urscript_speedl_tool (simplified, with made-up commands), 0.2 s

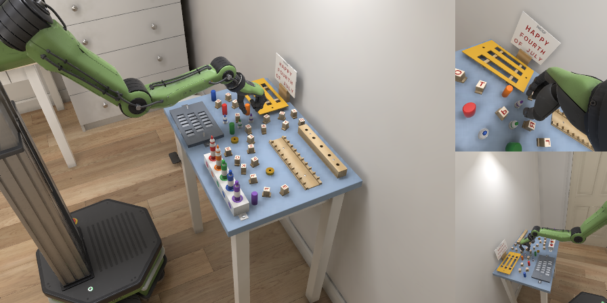R 43 859 1122, -1 100 0, 91 1 42, 28, tips 15 25 124, 24 68 125, 6 69 125, -10 40 66. Base. Camera 927, -3 69 73, 100 4 0

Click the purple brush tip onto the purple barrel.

speedl(in_tool([0.030, 0.019, 0.033, -0.01, -0.02, -0.07]), a=5)
rq_move(180)
set_thumb([0.000, 0.000, 0.000])
set_index([0.000, 0.000, 0.000])
set_middle([0.000, 0.000, 0.000])
set_ring([0.000, 0.000, 0.000])
set_base([0.000, 0.000, 0.00])
